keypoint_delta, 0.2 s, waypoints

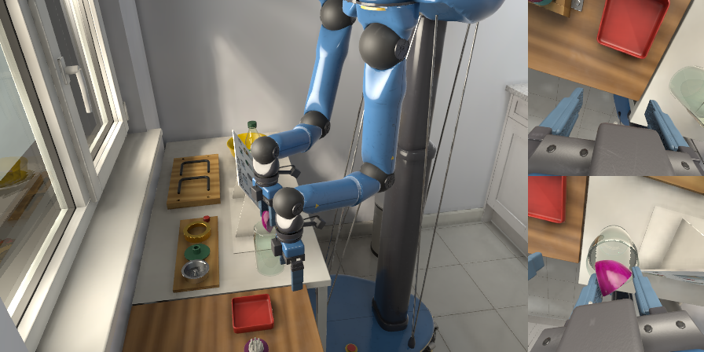R -28 736 1023, 0 100 0, -50 0 86, 47. L 25 787 837, 0 100 0, -25 0 97, 94. Base. Camera 925, -3 50 86, 100 6 0

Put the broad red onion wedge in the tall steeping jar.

R500514501498501504503501496 L500500500 B500500500
